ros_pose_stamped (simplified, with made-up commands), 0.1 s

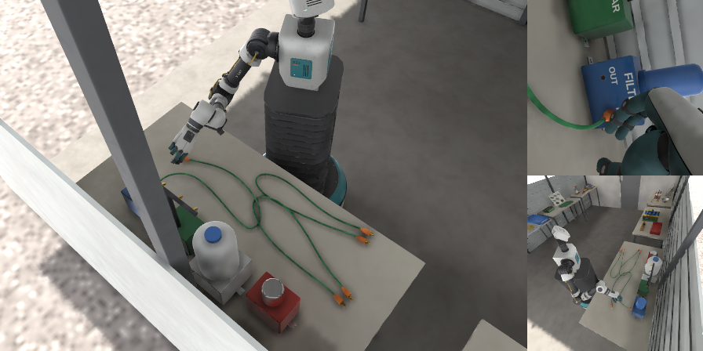R 487 -430 105, 19 -56 -81, 98 9 16, 28, tips 15 25 124, 23 68 125, 6 69 125, -10 41 66, -22 39 59. Base. Camera 1532 216 1608, -56 -15 -81, -24 97 -2
pose: {position: {x: 0.4874, y: -0.4297, z: 0.1049}, orientation: {x: 0.659, y: 0.684, z: -0.146, w: 0.276}}
gripper: {position: 0.0285}
thumb: {thumb_x: 0.0152, thumb_y: 0.0252, thumb_z: 0.1244}
index: {index_x: 0.0235, index_y: 0.0684, index_z: 0.1253}
middle: {middle_x: 0.0063, middle_y: 0.0689, middle_z: 0.1250}
ring: {ring_x: -0.0095, ring_y: 0.0405, ring_z: 0.0658}
little: {little_x: -0.0217, little_y: 0.0390, little_z: 0.0593}
base: {forward: 0.0000, left: 0.0000, turn_left: 0.000}

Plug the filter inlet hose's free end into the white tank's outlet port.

pose: {position: {x: 0.4427, y: -0.4058, z: 0.1041}, orientation: {x: 0.690, y: 0.652, z: -0.163, w: 0.267}}
gripper: {position: 0.0287}
thumb: {thumb_x: 0.0157, thumb_y: 0.0254, thumb_z: 0.1244}
middle: {middle_x: 0.0063, middle_y: 0.0688, middle_z: 0.1249}
ring: {ring_x: -0.0095, ring_y: 0.0405, ring_z: 0.0660}
little: {little_x: -0.0216, little_y: 0.0390, little_z: 0.0594}
base: {forward: -0.0002, left: 0.0001, turn_left: 0.000}
